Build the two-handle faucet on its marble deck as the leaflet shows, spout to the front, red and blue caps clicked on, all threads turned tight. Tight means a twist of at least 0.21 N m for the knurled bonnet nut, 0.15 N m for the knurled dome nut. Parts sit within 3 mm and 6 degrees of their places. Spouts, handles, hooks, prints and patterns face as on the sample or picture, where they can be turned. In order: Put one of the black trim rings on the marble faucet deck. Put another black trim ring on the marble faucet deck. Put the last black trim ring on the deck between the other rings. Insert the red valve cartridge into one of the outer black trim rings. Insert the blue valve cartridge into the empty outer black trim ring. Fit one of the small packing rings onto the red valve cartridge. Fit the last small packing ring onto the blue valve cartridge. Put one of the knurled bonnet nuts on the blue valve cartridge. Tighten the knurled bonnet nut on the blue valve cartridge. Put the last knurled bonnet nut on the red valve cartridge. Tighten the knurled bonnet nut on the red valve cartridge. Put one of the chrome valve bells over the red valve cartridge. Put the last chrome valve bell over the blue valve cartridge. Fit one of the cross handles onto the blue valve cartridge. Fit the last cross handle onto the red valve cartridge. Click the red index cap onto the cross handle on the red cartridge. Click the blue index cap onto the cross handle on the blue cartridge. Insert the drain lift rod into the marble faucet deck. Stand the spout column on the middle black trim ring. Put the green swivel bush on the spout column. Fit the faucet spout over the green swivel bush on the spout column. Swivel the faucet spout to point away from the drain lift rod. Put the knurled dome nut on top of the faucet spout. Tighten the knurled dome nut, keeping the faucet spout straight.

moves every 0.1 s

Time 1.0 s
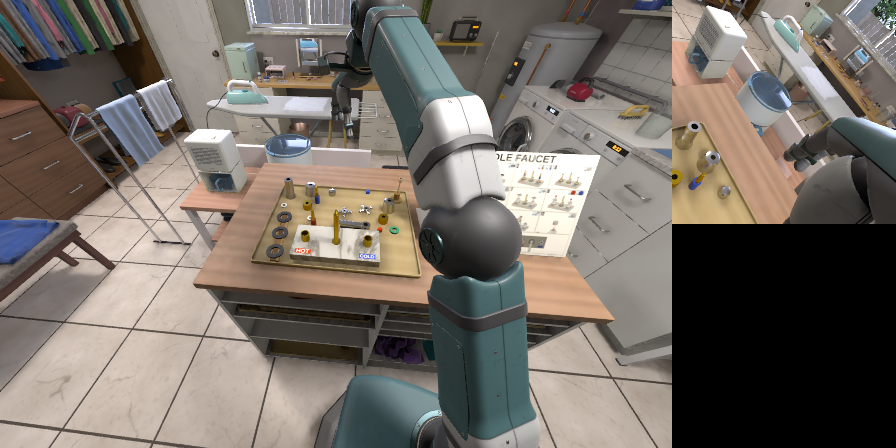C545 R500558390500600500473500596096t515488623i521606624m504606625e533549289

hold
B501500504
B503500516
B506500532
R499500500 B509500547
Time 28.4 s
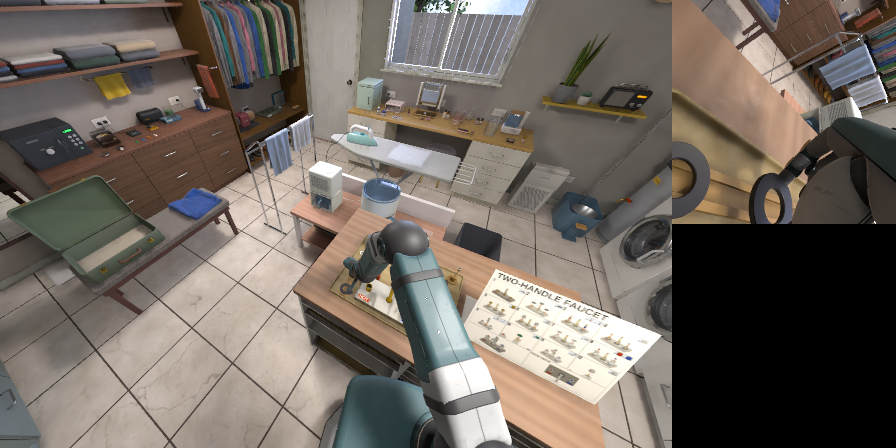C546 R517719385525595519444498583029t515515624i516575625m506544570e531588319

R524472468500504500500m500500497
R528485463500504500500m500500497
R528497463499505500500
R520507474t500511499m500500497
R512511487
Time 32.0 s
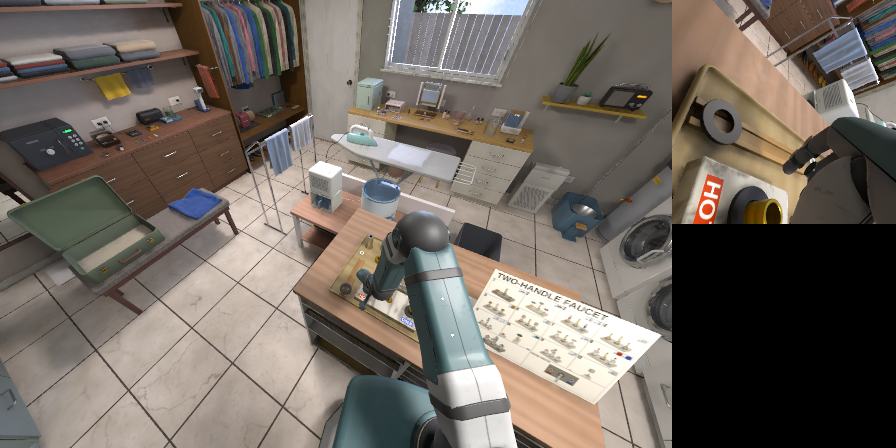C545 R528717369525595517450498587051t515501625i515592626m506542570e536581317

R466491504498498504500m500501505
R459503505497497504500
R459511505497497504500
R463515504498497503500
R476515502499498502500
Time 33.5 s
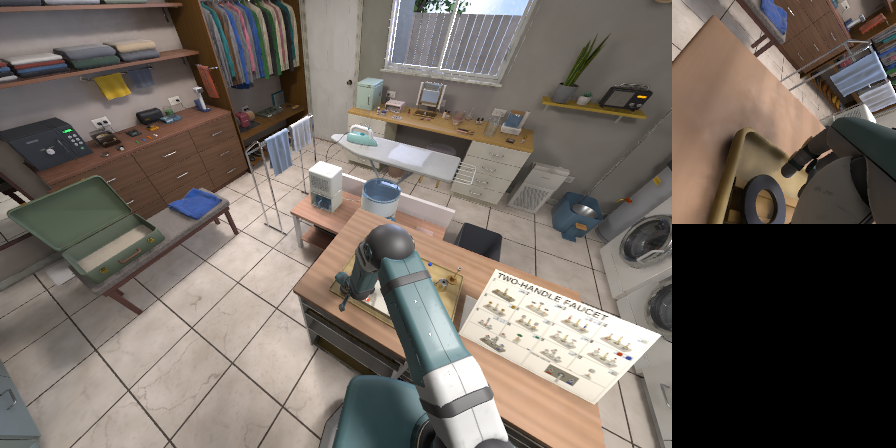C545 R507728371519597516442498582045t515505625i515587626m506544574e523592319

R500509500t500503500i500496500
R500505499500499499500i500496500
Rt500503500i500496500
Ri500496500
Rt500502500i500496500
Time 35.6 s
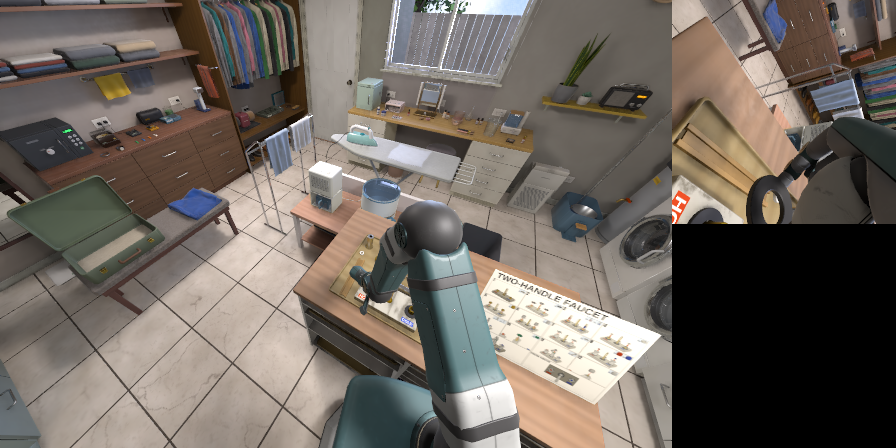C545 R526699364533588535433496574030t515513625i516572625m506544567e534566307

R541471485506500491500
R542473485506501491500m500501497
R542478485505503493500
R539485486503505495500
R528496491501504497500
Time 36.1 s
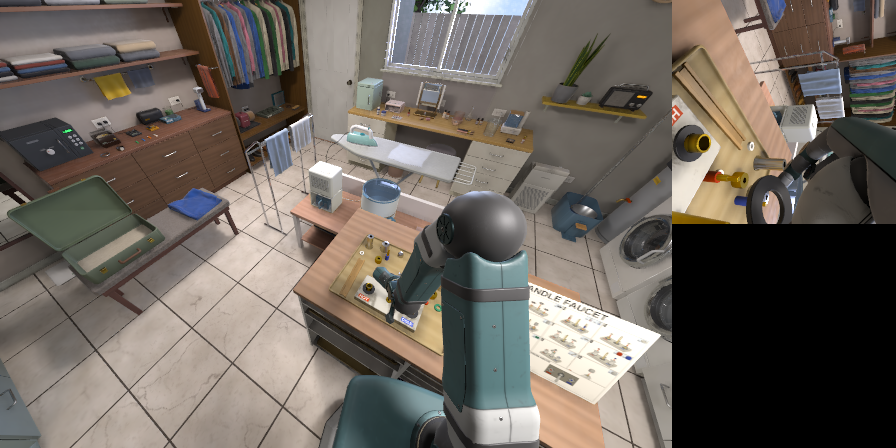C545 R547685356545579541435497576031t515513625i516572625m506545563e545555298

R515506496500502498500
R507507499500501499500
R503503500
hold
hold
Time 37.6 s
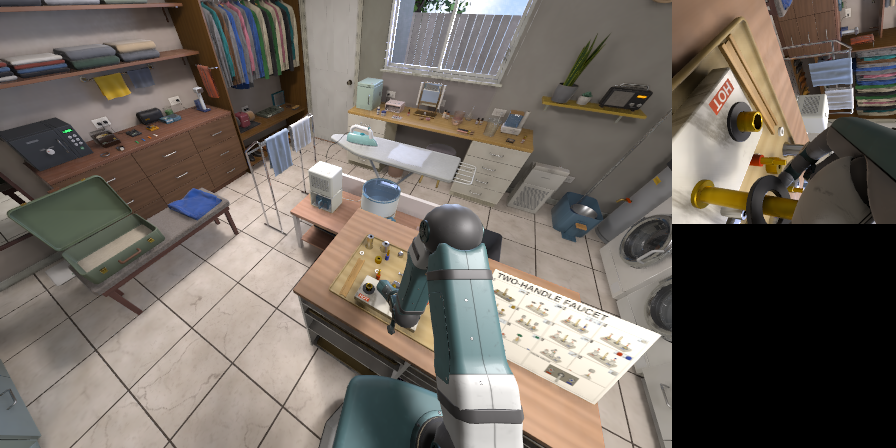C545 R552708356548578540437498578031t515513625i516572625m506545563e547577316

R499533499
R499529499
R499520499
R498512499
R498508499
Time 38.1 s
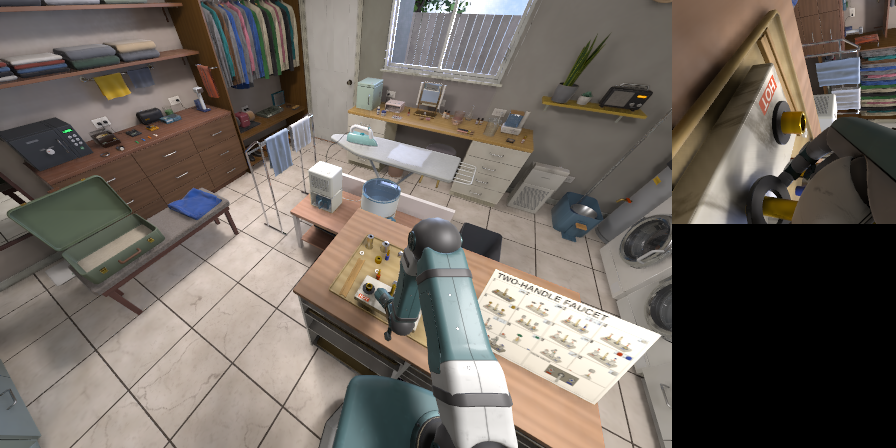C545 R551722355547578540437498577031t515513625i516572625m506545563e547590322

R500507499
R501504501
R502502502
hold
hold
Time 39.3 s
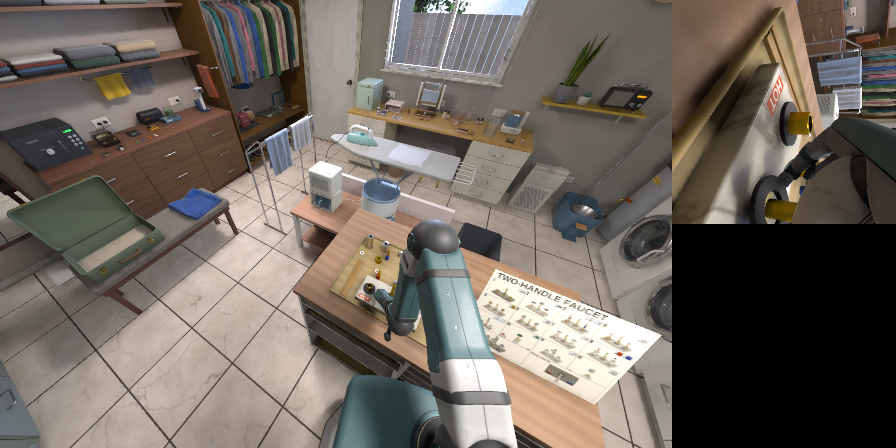C545 R552723356548578540437498578033t515511625i515574626m506545563e547592323

R497493497t500492500i501512499m500499503
R492486493500498501500i500512500m500500506
R487475489500497501500t500499500i499508500m500500506
R485465487499498502500t500503500i499502500m500500506
R491462492498503506500m500499505
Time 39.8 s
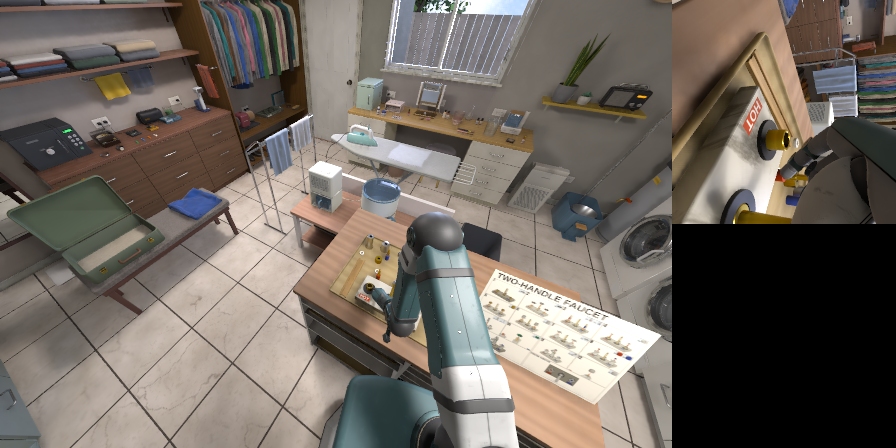C545 R547713351545579541435498576044t515506625i515586626m506544569e544581318

R498464500497509510500m500499505
R501467505496512513500
R502468507495513513500
R502469509495513513500
R502470513496513513500
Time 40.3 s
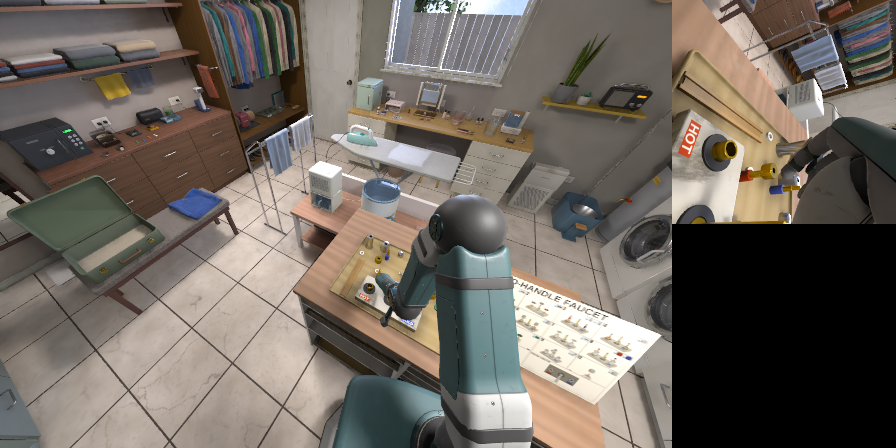C545 R546695353533591526453491588041t515508625i515585626m506543574e546561304

R502473518496513513500
R501478522496513513500
R501487527497514512500
R502496530497514512500
R502505531496514512500
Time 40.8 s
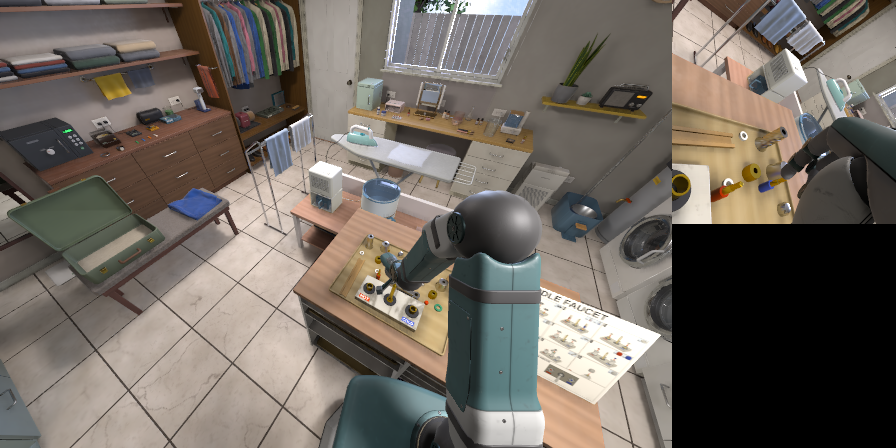C545 R546686366515598514480490597041t515508625i515585626m506543574e547555298

R502512529496514512500
R502516527497514512500
R502519525497514511500
R502522522497514511500
R501525519497514511500
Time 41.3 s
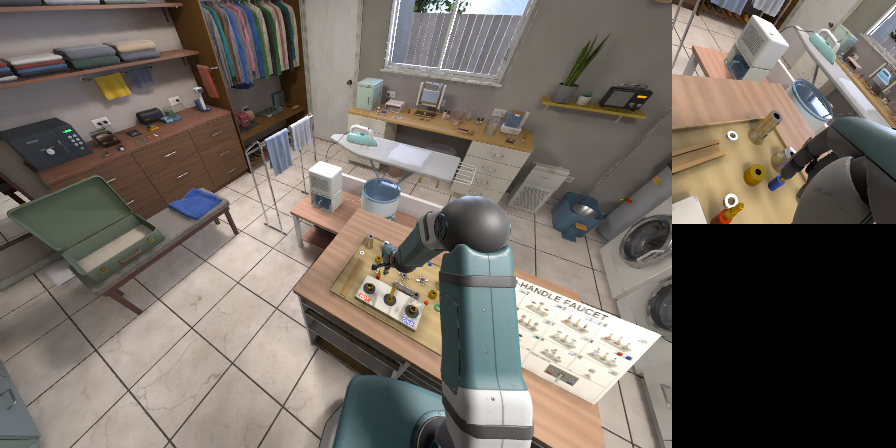C545 R546695380495600505509496600041t515508625i515585626m506543574e549565308

R501529517498512509500
R502532515499508506500
R501528510500504503500
R501520504
R501510500
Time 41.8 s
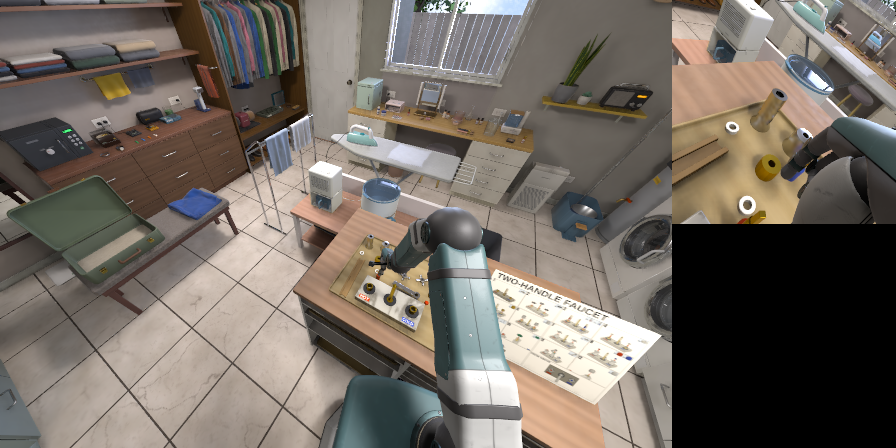C546 R546710386485599503522500598041t515508625i515585626m506543574e549579317

R501503499500500500500
hold
hold
R500501500501501501500t500503500i500496500
R500503500501502502500
R500505499500503502500i500496500
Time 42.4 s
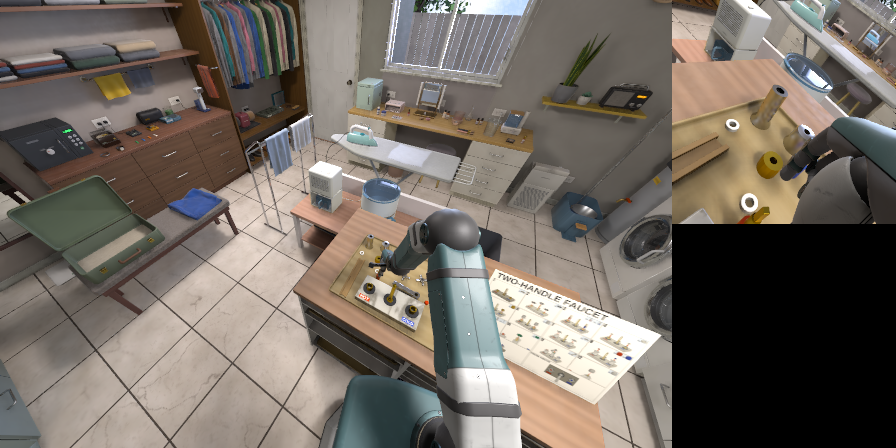C545 R546711386484599504524500597038t515510625i515583626m506543574e549580318

R501505500501503502500t500503500i500495500
R501504500501503502500t500503500i500495500
R501504500501503502500t500503500i500495500
R500505500501503503500t500503500i500494500
R500505499501503503500t500504500i500494500
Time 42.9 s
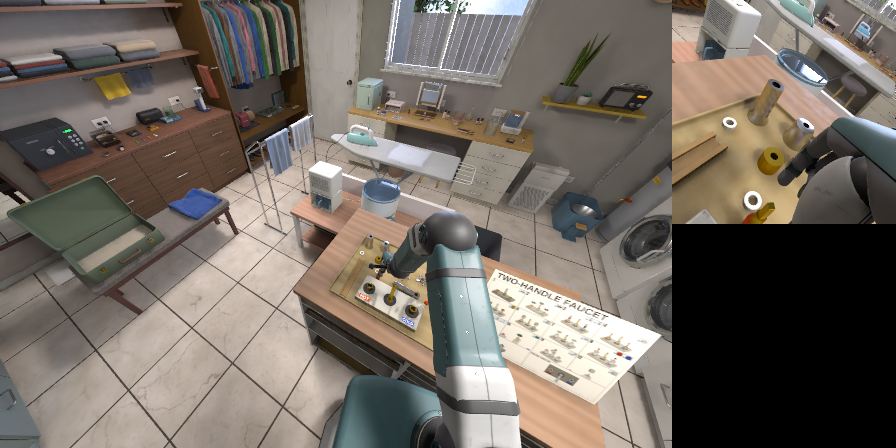C545 R546714386480598507530500596031t515514625i515576626m506543574e550583319

R501505499501503502500t501504500i500494500
R501505500501503502500t501504500i500494500
R501504500501503503500t500505500i500494500
R500504500501503503500t500505500i500494500
R500505499501503502500t500505500i500494500
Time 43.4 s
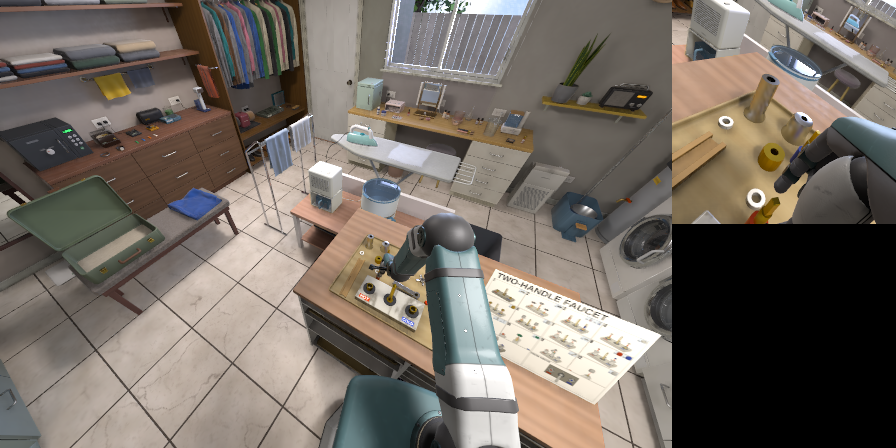C545 R546716386476597510535499594020t515520625i515567626m506543574e550585320

R501505499501503502500t500505500i500494500
R501505500501503502500t500505500i500494500
R500505500501503503500t500506500i501493500
R500505500501503503500t500506500i501493500
R501505499500503502500t500506500i501493500
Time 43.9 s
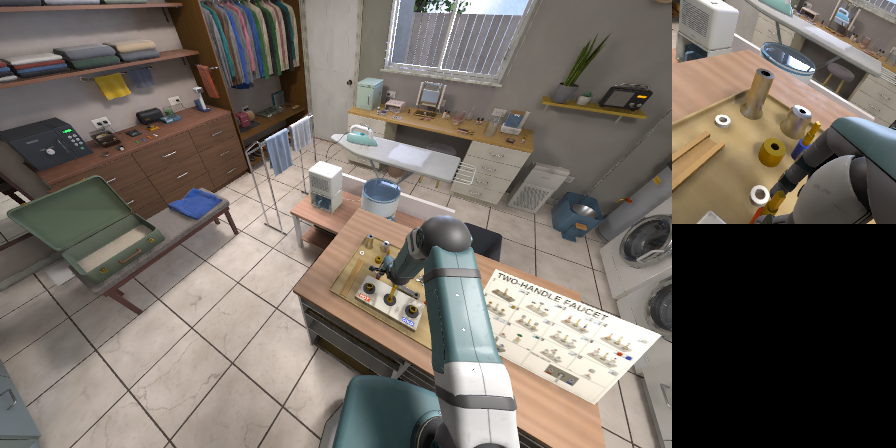C545 R546719386473595513541499591008t515528625i516558626m506543574e550588321

R501504499500503502500t500506500i501493500
R501503500501503502500t500506500
R500502500t500503499i501495498
Rt500505498i501494498m500500498
R500502499i500495498m500500497
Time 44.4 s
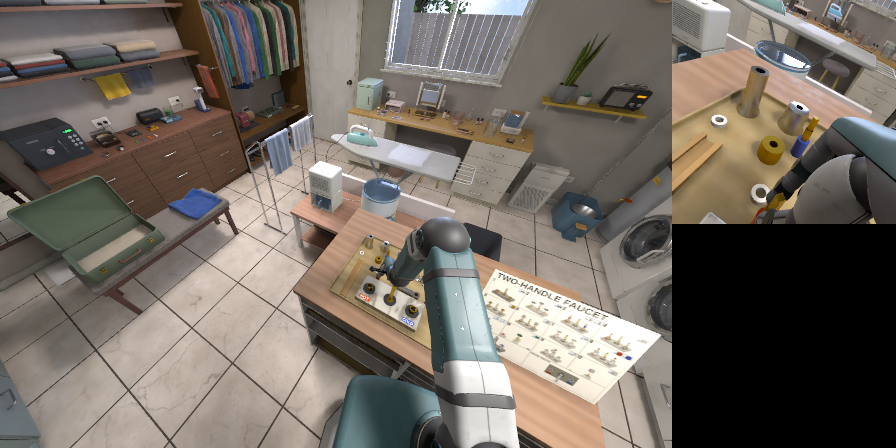C545 R546720386470594515544500590003t515530625i517551626m506543574e551589321

Ri500498499m500500497
Rm500500497
hold
hold
R500501500499499499500m500500498
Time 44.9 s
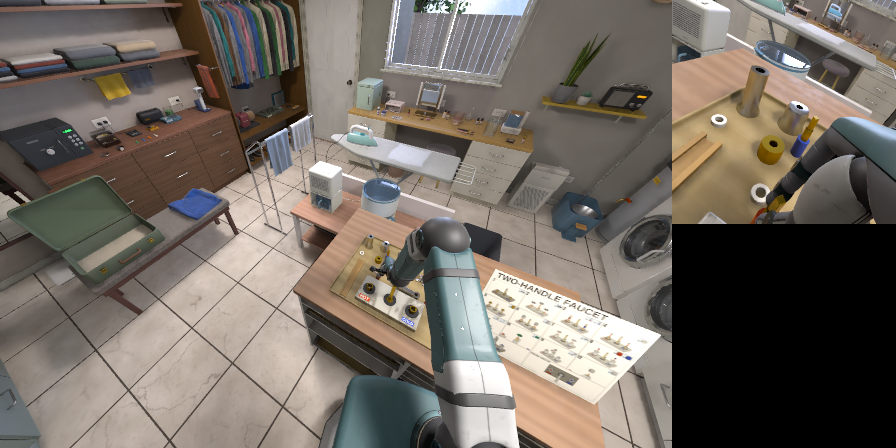C545 R546720386470594515544500590003t515529625i517550625m506543570e551589321

R499501500498494496500
R498502500497489492500
R498502501496487490500
R498502501496487490500
R499502501497486490500
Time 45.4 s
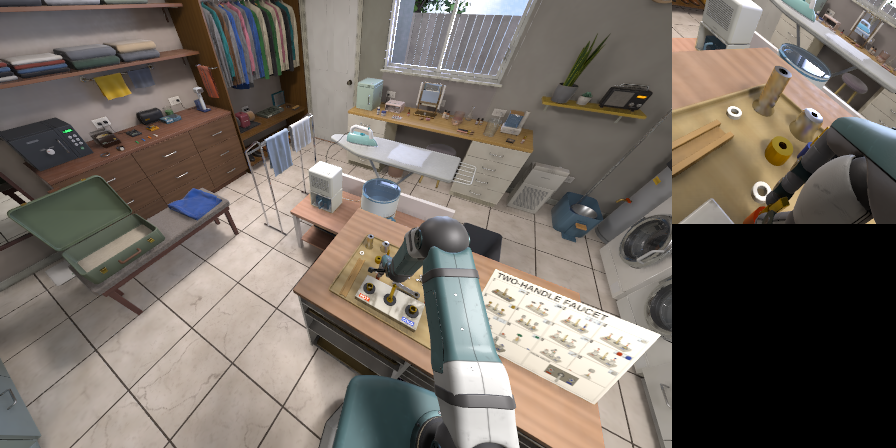C545 R546721386482598506527500596003t515529625i517550625m506543568e550588321

R499502500497486490500
R498502500498486490500
R498502500499486490500
R498502499499486490500
R498502499499486490500
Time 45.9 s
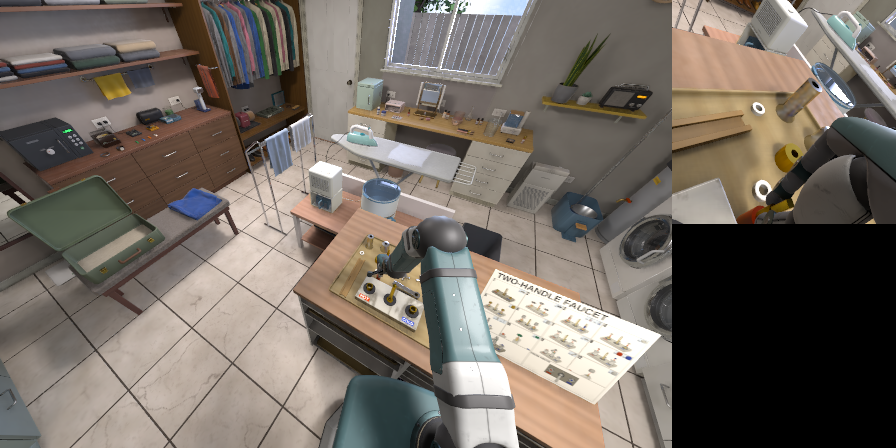C545 R545721386500600500502500600003t515529625i517550625m506543568e548588321

R498502499500485490500
R498502499501486490500
R499502499501492494500
R500501499500497498500
hold
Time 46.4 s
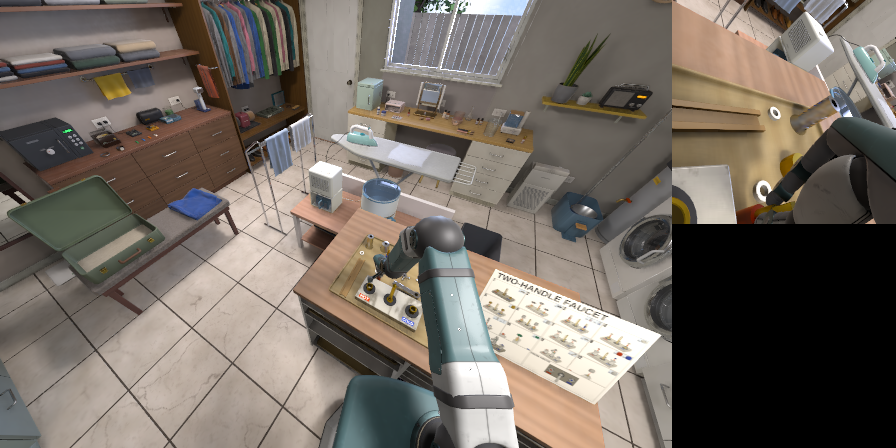C545 R545721386512599502484500599003t515529625i517550625m506543568e547588321

hold
Rt501505499i500499500
R501500500500501501500t500502500i500499500
R501499500500505504500t500499500i500501500
R502499500499510507500t500497500i500502501
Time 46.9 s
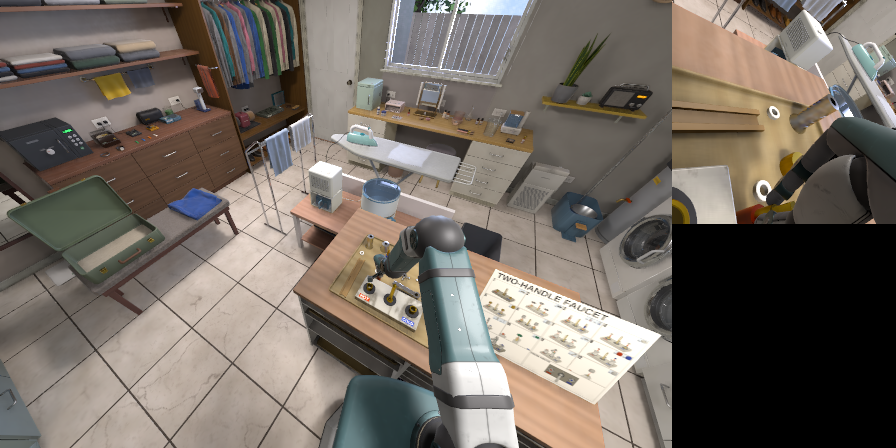C545 R545721386510599502487500599004t515528625i517551626m506543568e547588321

R502500500499513509500t500495500i499505501
R502500501500513509500t500490499i497523501m500500503
R502500500500513509500t500494499i498516499m500500504
R502500499501513509500t500500499i499510499m500500505
R502500499501512509500t500507500i500500499m500500502
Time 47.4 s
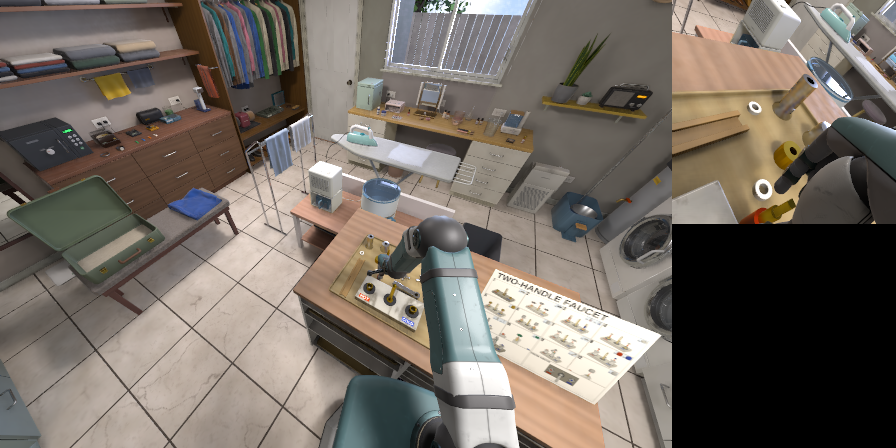C545 R545721386493600501511500599020t515521624i515568626m506543572e549588321

R502500500501511508500m500500502
R502500500501507505500
hold
hold
R500500500
Rt500504500i500494500
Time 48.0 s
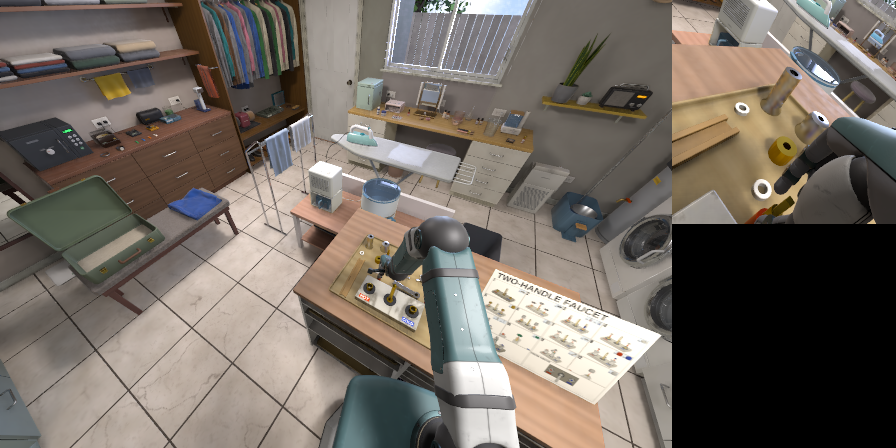C545 R546721386486599503522500598013t515527624i515566626m506543574e550588321

R501500497
R503500495500501500500t500504500i501494500
Rt500504500i501494500
Rt500504500i501494500
R500500499t500504500i501494500
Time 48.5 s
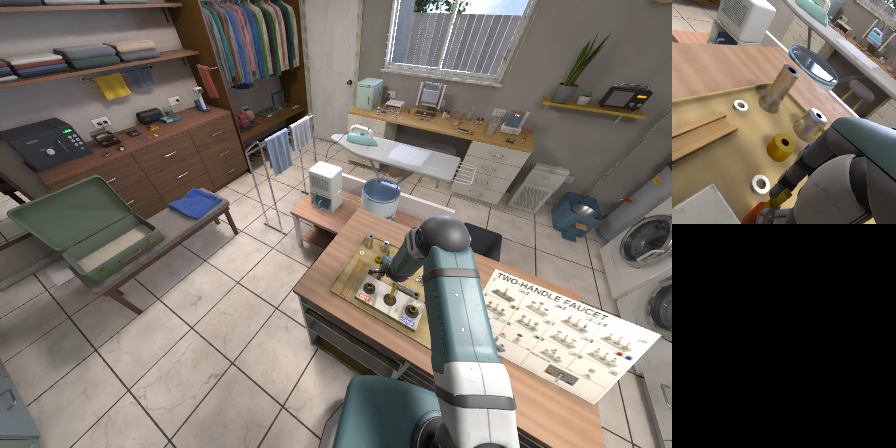C545 R546721385486599503523500597002t515533625i516557626m506543574e550588321

Rt499500500
Rt500505499i501494498
Rt501510497i501490496m500500497
Rt502515495i502488495
R500499500m500500497
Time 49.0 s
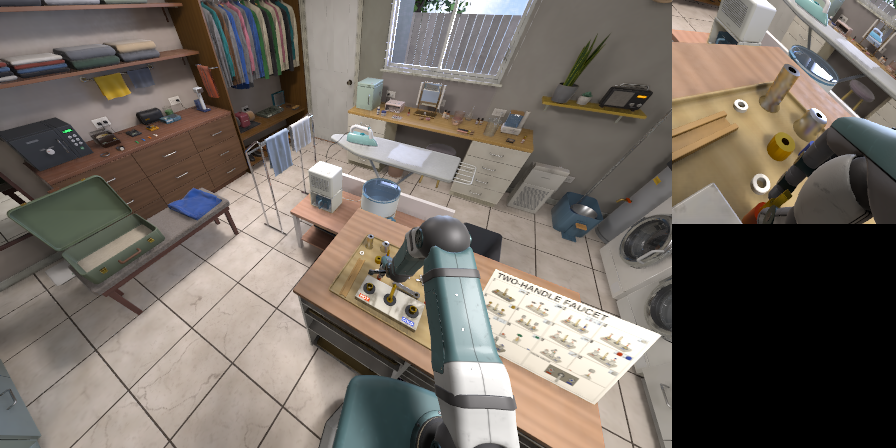C545 R546721384486599503523500597000t515534624i517555626m506543571e550587321

R500494500t501514495i502487495m500500497
R500487500t501513496i502486495m500500497
R499476499m500500497
R496466496500499500500
R486466484500497500500m500500497
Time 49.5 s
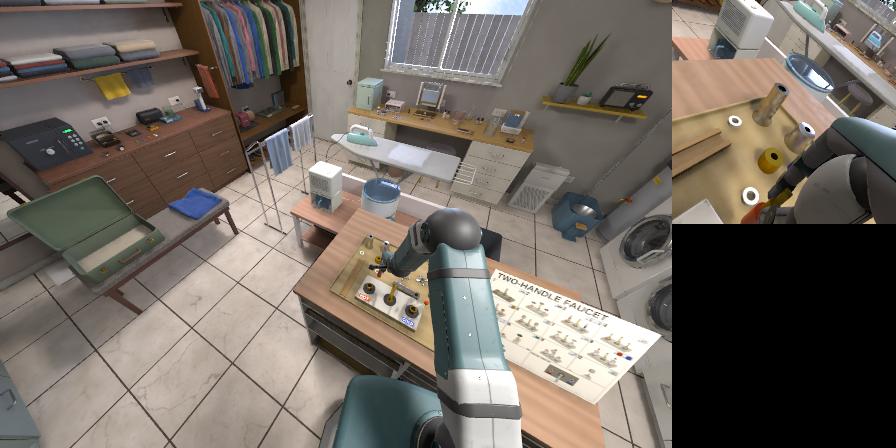C546 R545709383486599503522500598000t515534624i517555626m506543568e549579317

R476471472500495500500
R471480467500494500500
R471488468499494500500m500500497
R479499477499495500500
R488506488
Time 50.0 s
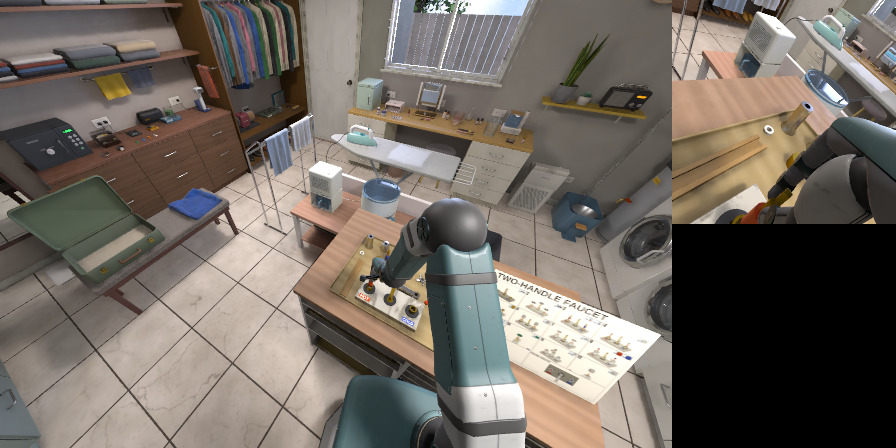C545 R533702368486599502512500599000t515534624i517555626m507544564e543567309

R494506496t502514496m500501499
hold
R499500500500500500500
hold
R500501500
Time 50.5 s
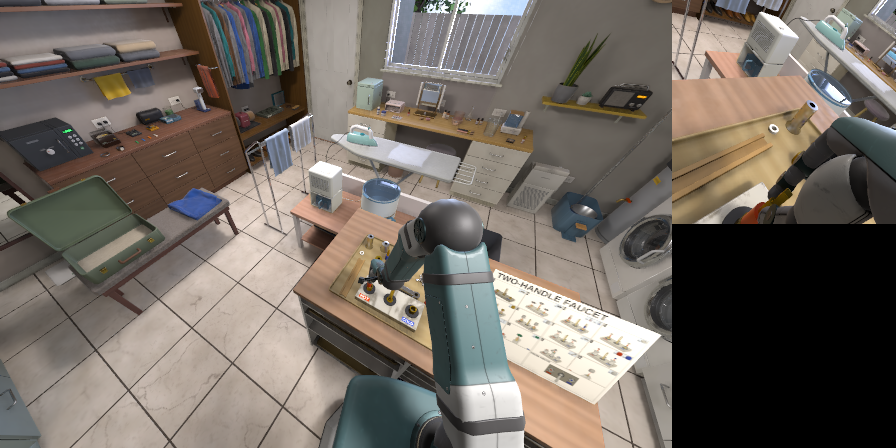C545 R532703368485599502512500599000t515535624i517556626m507545563e542568310

R502503501
R504504503501501500500
R504505503
R502505502501501500500
R502504502
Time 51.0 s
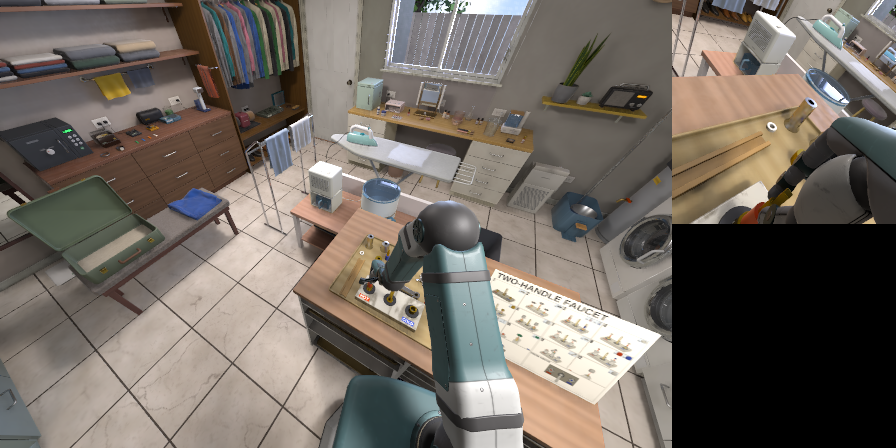C545 R533706369485599503513499599000t515535624i517556626m507545563e542570311

R502504502
hold
Rt503513496
hold
hold
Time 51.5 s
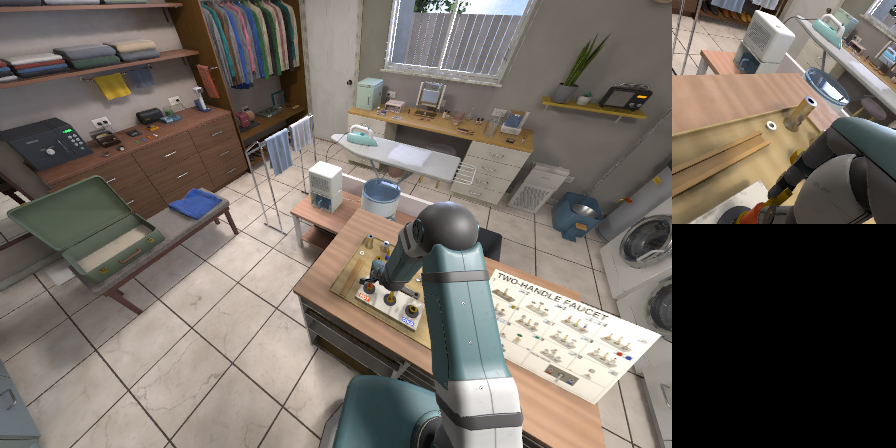C545 R533706369485599503513499599000t516535624i517555626m507545563e543571312

R499506499t503522491i503478490m500500501
R498512498t505533484i506468482
R499516498500500500500t505534483i506466480
R500519499i507465480
R500518499m500500499
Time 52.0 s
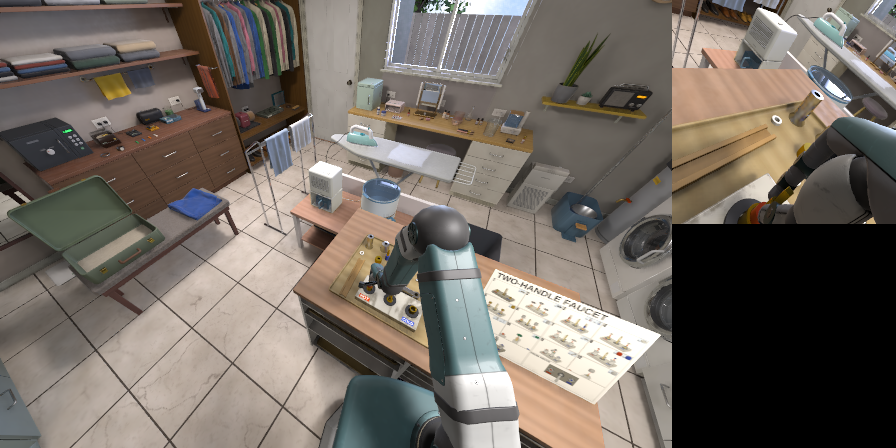C545 R533713369485599504513498599000t516536624i516555626m507545564e542576315

R500516498i507466480
R500510498
R500509498t503533483
hold
hold
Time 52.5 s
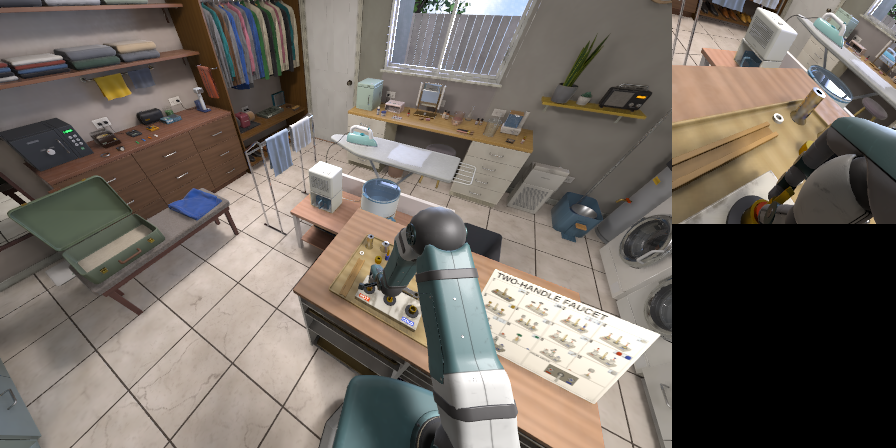C545 R533714369485599504513498599000t516536624i516555626m507545563e542578317

R500505499t501518493i503481492
R500501499t501500500i500499500
R500500499t500498500i498502500
R500498500t501495500i494505499
R500492499t500490500i498511499m500499503
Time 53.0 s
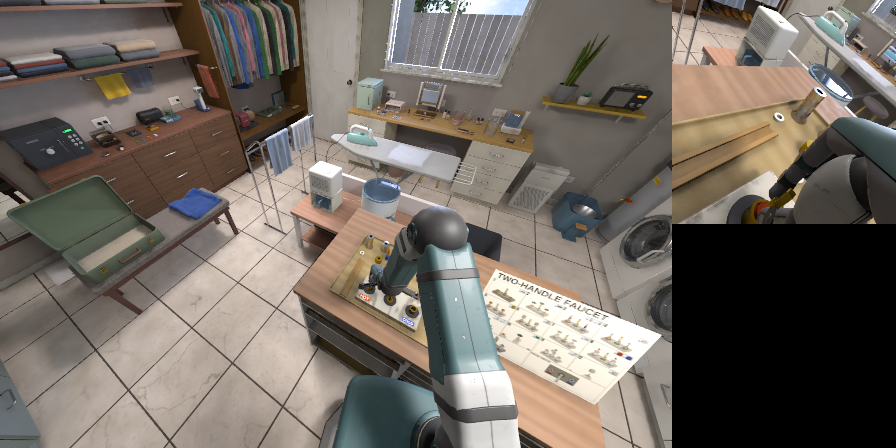C546 R533713368485599503513499599004t516533624i516559626m507545563e542577315

R501482501t500484500i498518498m500497504
R504468507500501500500t499489501i498515500m500499507
R509461515500502500500i499507500m500500506
R518470528499504500500m500501506
R525485541499505500500t500501500m500501505
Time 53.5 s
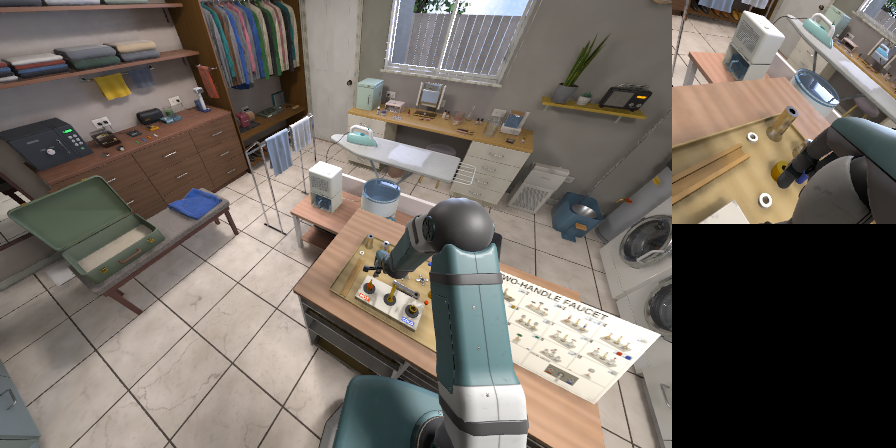C545 R538698378485599503518499598023t515520625i515573625m507543572e545567310

R529498548500506500500
R530506548500506500500
R530512546500505500500
R530515546500504499500
R529518544500504500500
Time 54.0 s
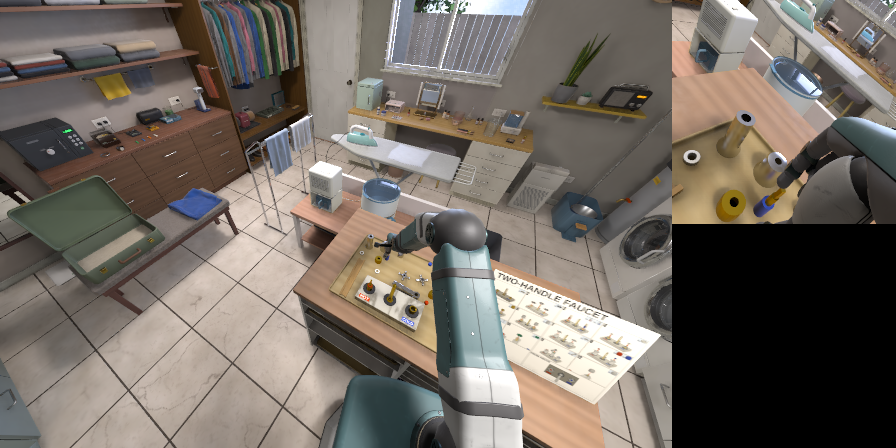C545 R554703404486599503527501596022t515521624i515573625m507544574e552580317

R526520540501504500500
R518519526
R510517512501501500500
R504510504
hold
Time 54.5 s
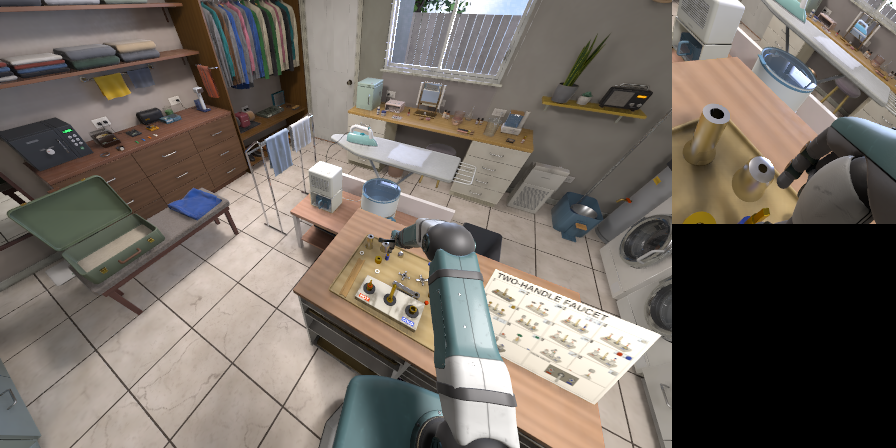C545 R560710414486599504530500595022t515521624i515573625m507544574e556594323

hold
R500500500500500500500
R500500500
hold
R500502500500498498500
R500503500500496497500
R499504500500494495500
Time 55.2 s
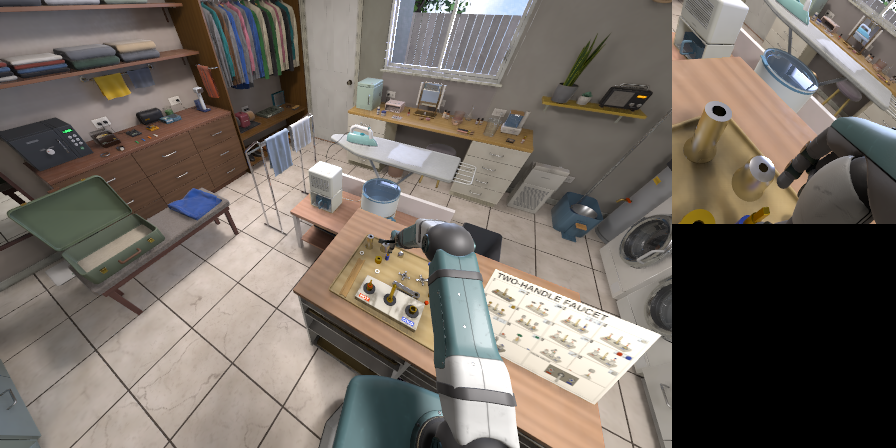C545 R560711414488599504527500596022t515521624i515573625m507544574e556595323

R499505500500492494500
R499505500500492494500
R499505501500492494500
R499505501500492494500
R499505500500492494500
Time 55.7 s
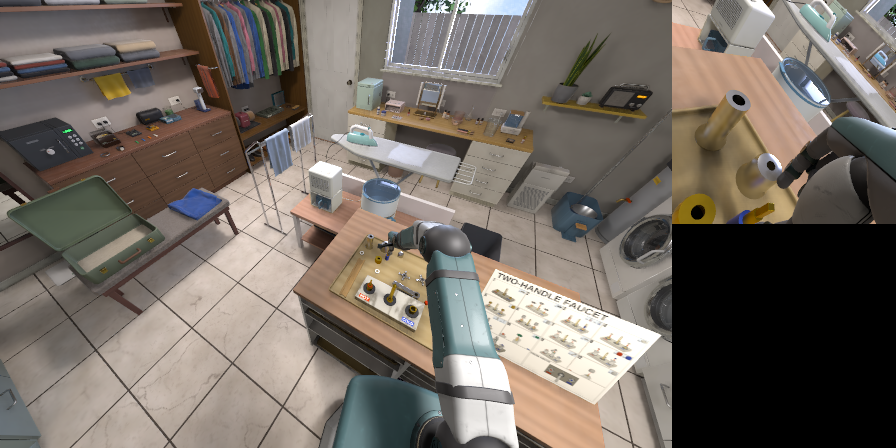C545 R560714414499600503512497599022t515521624i515573625m507544574e555597324

R499505499499491494500
R499505500499491494500
R499505500500492494500
R499505500500492494500
R499506500500492494500
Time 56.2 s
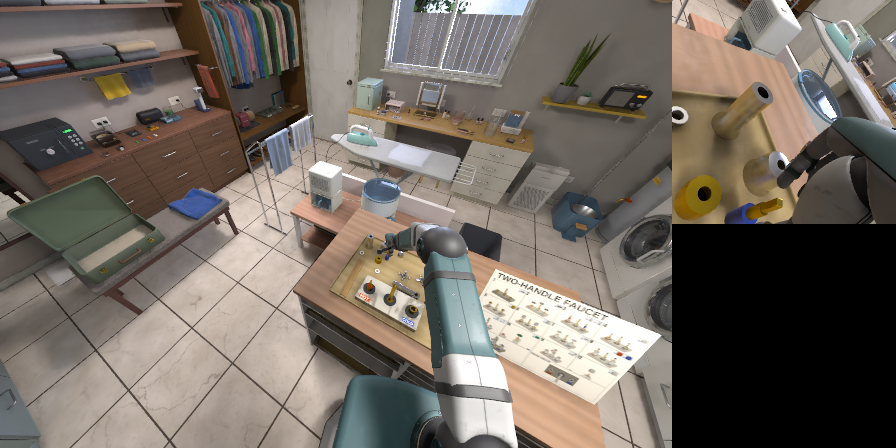C545 R560717414510599503496498600022t515521624i515573625m507544574e555600324

R499506500500492494500
R499505499500492494500
R499505499500492494500
R499504500500493495500
R499503500500495496500
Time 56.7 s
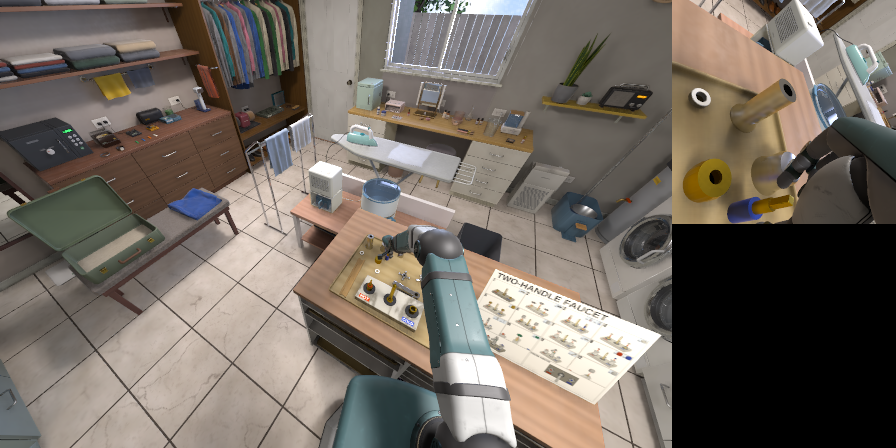C545 R560720414521598505481499598022t515521624i515573625m507544574e554602325

R499502500500496497500
R500502500500497498500
R500502500500498498500
R500502499500498498500
hold
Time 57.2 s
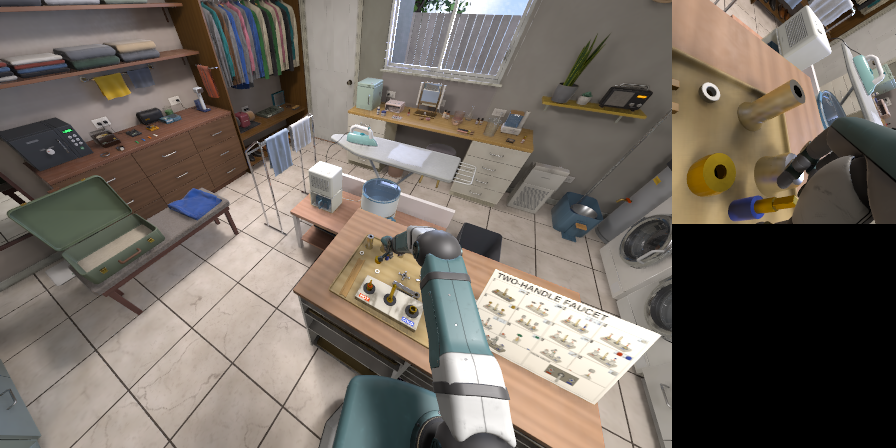C545 R560721414525597506475500597022t515521624i515573625m507544574e553603325

hold
R500500500500500500500
hold
Rt500505500i500496500
hold
Ri500496500
Rt500504500i500496500
Rt500504500i500496500
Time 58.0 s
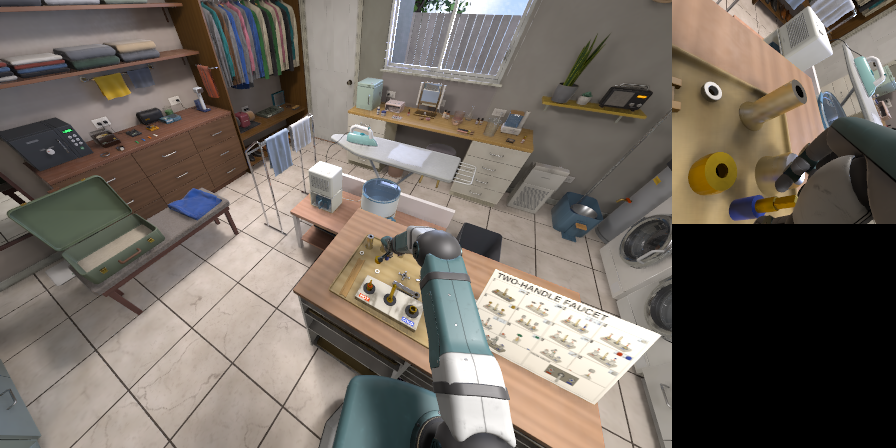C545 R560721414525597506475500597014t516527624i515568625m507544574e553603325

Ri500496500
Rt499504500i500496500
Rt499504500i500496500
Rt499504500i500496500
Rt500504500i500496500
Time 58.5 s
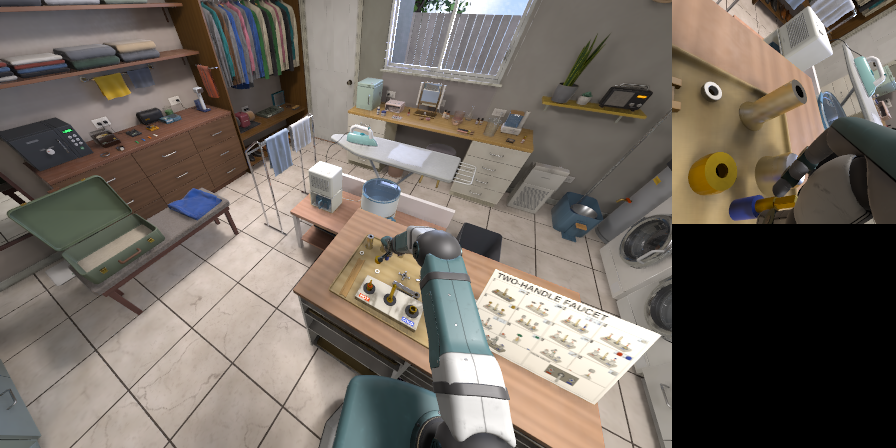C545 R560721414525597506475500597005t515533624i515562625m507544574e553603325

Rt500504500i500496500
Rt500504500i500495500
Rt500505500i500495500
Rt500501500i500499500
Rt501504498i501497498m500500499
